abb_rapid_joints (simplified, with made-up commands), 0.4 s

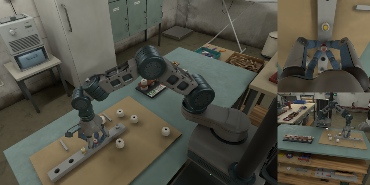R joints -16 -39 42 78 0 60 99, 492 424 63, 0 0 -100, 71 -70 0, 30, tips 0 -26 156, 23 0 156, 0 24 157, -24 0 156. Torso joints 578. Base. Camera -38 634 771, 56 -53 -64, -72 -69 -4
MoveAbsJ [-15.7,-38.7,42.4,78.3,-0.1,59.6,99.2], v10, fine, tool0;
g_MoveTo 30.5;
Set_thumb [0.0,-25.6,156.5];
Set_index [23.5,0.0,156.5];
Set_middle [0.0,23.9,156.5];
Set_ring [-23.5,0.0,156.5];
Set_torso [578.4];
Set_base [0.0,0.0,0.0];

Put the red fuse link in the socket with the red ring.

MoveAbsJ [-15.6,-38.7,42.6,78.4,-0.2,59.2,99.2], v10, fine, tool0;
g_MoveTo 17.0;
Set_thumb [0.0,-21.8,157.3];
Set_index [21.4,0.0,157.5];
Set_middle [0.0,21.8,157.6];
Set_ring [-21.5,0.0,157.5];
Set_base [0.1,0.0,0.0];
